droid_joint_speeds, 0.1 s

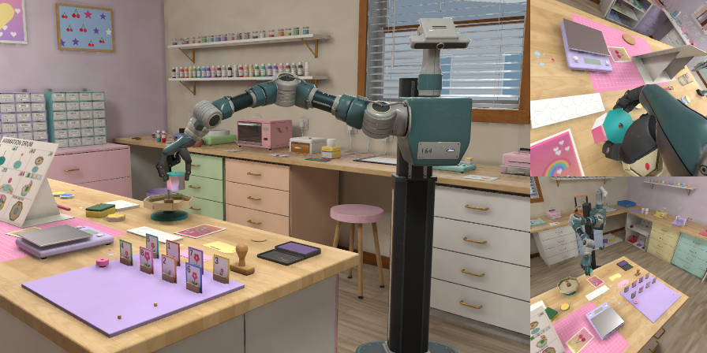R joints 55 123 -82 74 84 -48 53, 123 -824 174, 0 0 -100, 3 -100 0, 51, tips 15 11 124, 24 77 125, 6 77 125, -10 42 56, -22 42 51. Torso joints 628. Base. Camera 1838 -549 459, -99 1 -16, 1 100 0

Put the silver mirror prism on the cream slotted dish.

[-0.02, 0.00, 0.02, 0.02, -0.02, -0.01, 0.03, 0.63, 0.000, 0.000, 0.000, 0.000, 0.000, 0.000, 0.000, 0.000, 0.000, 0.000, 0.000, 0.000, 0.000, 0.000, 0.000, 0.000, -0.111, -0.063, 0.11]
